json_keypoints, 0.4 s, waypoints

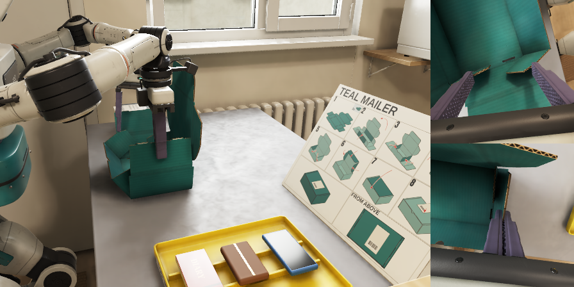R 459 -181 128, 0 0 -100, 1 -100 0, 2. L 443 94 92, -14 -19 -97, -98 18 11, 106. Base. Camera 317 -999 500, 30 87 -39, 95 -32 0
{"right": {"points": [459.2, -181.5, 247.6, 459.3, -170.5, 127.6, 459.5, -192.3, 127.6]}, "left": {"points": [460.5, 116.6, 208.2, 381.9, 104.9, 98.5, 504.9, 82.5, 84.9]}, "base": [0.0, 0.0, 0.000]}

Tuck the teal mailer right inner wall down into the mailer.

{"right": {"points": [460.6, -181.3, 247.5, 460.3, -171.2, 127.5, 460.4, -191.4, 127.5]}, "left": {"points": [473.5, 110.6, 195.5, 416.8, 88.7, 84.0, 498.8, 85.2, 73.7]}, "base": [0.0, -0.1, 0.000]}
